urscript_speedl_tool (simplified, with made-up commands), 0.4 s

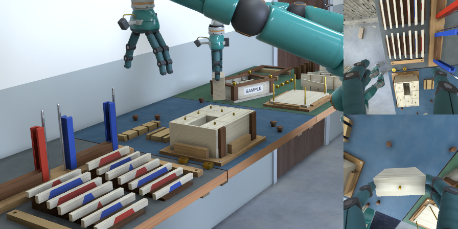R 151 428 2078, 0 100 -1, 8 1 100, 102, tips 0 -62 146, 12 58 147, -12 57 147. L -79 270 1450, 0 100 0, -70 0 71, 126, tips 0 75 145, 12 -74 147, -12 -74 147. Base. Camera 598, -1 27 96, 100 5 0

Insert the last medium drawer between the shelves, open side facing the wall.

right: speedl(in_tool([0.033, -0.221, -0.070, -0.01, 0.00, -1.43]), a=5)
right: rq_move(78)
right: set_thumb([0.000, 0.000, 0.000])
right: set_index([0.000, 0.000, 0.000])
right: set_middle([0.000, 0.000, 0.000])
left: speedl(in_tool([0.000, 0.000, 0.000, 0.00, 0.00, 0.00]), a=5)
left: rq_move(0)
left: set_thumb([0.000, 0.000, 0.000])
left: set_index([0.000, 0.000, 0.000])
left: set_middle([0.000, 0.000, 0.000])
set_base([0.000, 0.000, 0.000])
